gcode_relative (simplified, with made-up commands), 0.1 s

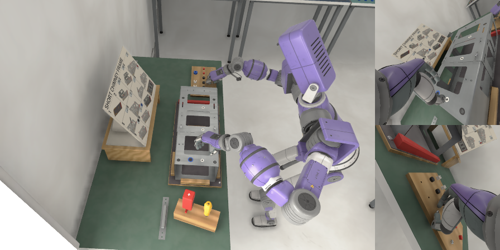R 463 -497 0, 25 -32 -92, 92 38 12, 7, tips 17 31 106, 18 63 108, 6 44 74, -10 41 66. L 512 158 220, 21 0 -98, -75 64 -16, 40, tips 15 -19 124, 21 -75 125, 4 -74 126, -13 -75 121. Base. Camera 594 815 1211, 1 -62 -78, -100 -4 3

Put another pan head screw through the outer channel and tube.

T1 G91 G1 X0.0 Y0.0 Z0.0 A0.0 B0.0 C0.0 S4.9
T1 M100 (thumb) 0.7 2.1 -0.3
T1 M100 (index) 0.8 -3.0 0.8
